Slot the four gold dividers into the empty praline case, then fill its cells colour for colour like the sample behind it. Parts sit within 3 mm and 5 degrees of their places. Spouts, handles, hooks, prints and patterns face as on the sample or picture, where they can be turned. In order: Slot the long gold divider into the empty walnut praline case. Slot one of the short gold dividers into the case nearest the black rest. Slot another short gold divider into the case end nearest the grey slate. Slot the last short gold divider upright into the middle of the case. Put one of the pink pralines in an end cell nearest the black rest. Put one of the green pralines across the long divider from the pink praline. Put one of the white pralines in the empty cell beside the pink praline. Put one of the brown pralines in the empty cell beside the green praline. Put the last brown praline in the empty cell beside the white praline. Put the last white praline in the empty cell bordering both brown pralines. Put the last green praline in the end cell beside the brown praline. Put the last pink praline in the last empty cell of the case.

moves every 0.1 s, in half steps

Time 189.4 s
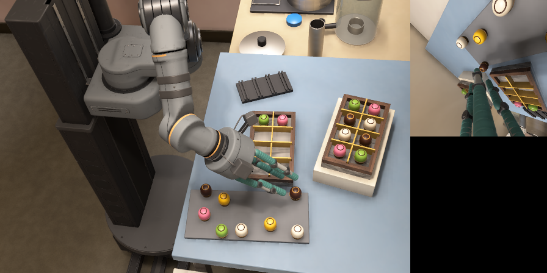C553 R520753400568573500427568501038e465660443

R512500396500530496500
R509506412498526498500
R506512434498520498500
R505518464498512498500
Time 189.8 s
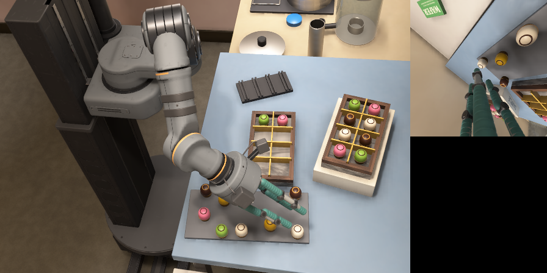C553 R522755379568572486430570516038e466664435

R502520486498506500500
R500514496
hold
hold
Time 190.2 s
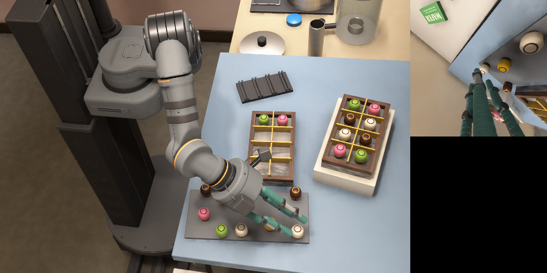C553 R522757377568572483430570517038e467666434

hold
hold
R506506500
R512512498
R516520497
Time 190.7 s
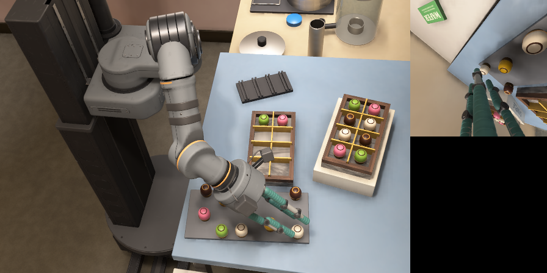C553 R524759376568572483430570517037e468667434

R516522497
R512520498
R506514498
R502508498
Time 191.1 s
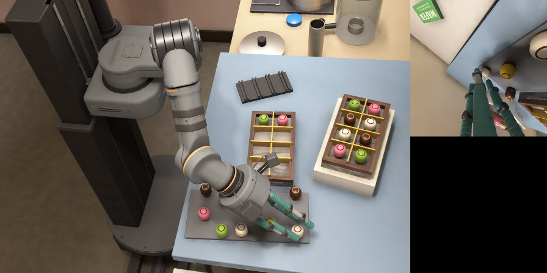C553 R526763376568572483430570517037e469669432

hold
hold
R500500500500500500489
hold
hold
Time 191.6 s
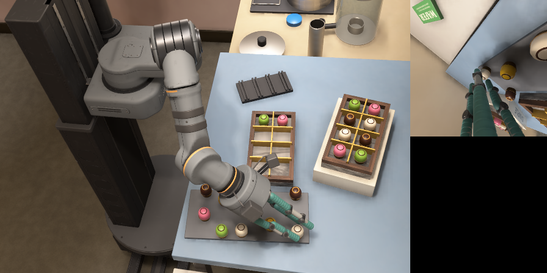C553 R526763376568572483430570517035e469670431

hold
hold
hold
hold
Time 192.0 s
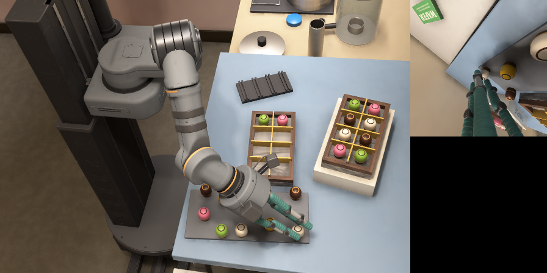C553 R526763376568572483430570517028e469670431

hold
hold
hold
R500486502
R500468502
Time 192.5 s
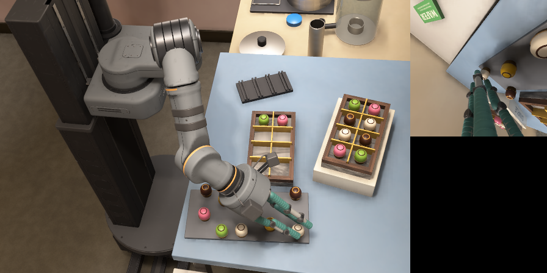C553 R526761376568572483431570517028e469669432

R500448506
R499436516500496500500
R498448546500490500500
R497472576500484500500
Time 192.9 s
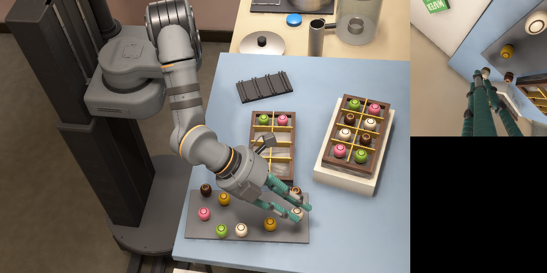C553 R526750383568572486430570514028e468662439

R499490598500480500500
R496498610502478500500
R496502614502478500500
R496502616502476500500
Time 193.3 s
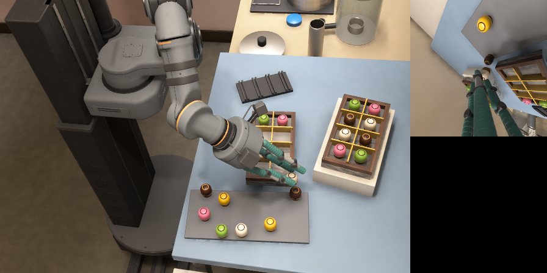C553 R525749406570571496429570503028e467657451

R496502616500476500500
R496502616502476500500
R494502614502476500500
R494504608502478502500
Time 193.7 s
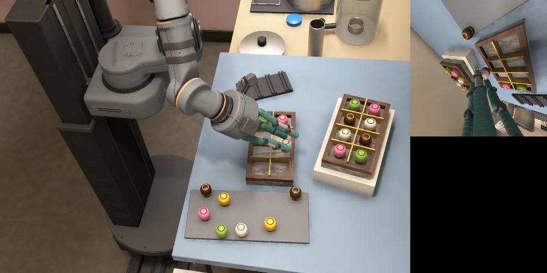C553 R524749430570571508429570491028e466653462

R497508592502480502500
R498514572502484500500
R499518542502490500500
R499522516
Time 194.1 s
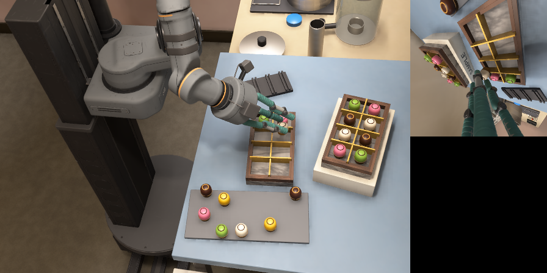C553 R523752443568571514430570485028e466652468

R500514504
R500506502
hold
hold
hold
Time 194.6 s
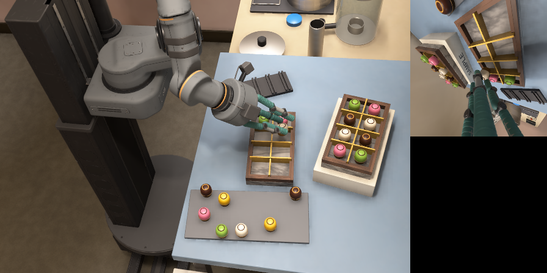C553 R523753443568572515430570485028e467652466

R498508500
R498516500
R498524500
R498528500
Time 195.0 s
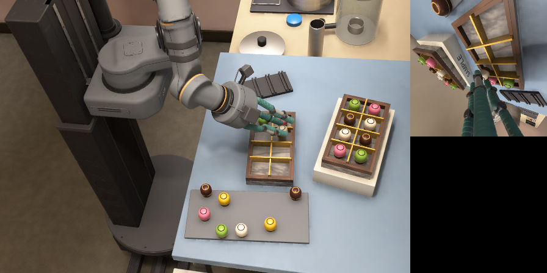C553 R523756443568572515430570485028e467654464

R498524500
R500516500
R500508500
R500502500498500500505
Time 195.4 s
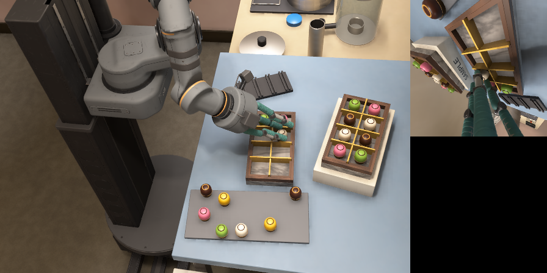C553 R523760443568571515430570485028e467656461

hold
hold
hold
hold
hold
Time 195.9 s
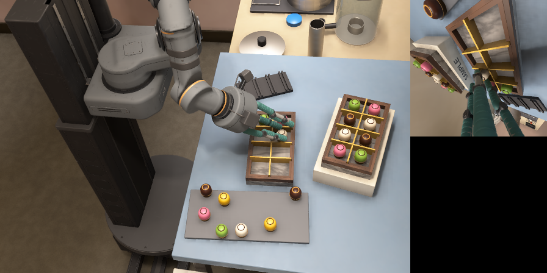C553 R523760443569571514430570485032e467655461

R500490500
R500478500
R492468494502504500500
R478466485502508500505
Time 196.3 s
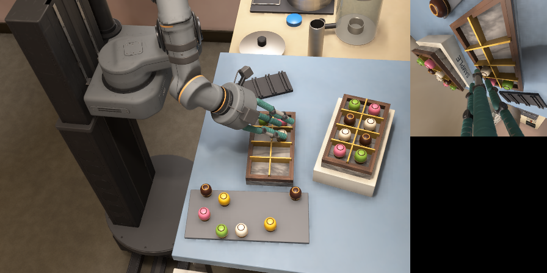C553 R523757443568572514430570485033e466653465

R455478468500514502500
R435492456500520502500
R422500445500524502500
R416502441502526502500
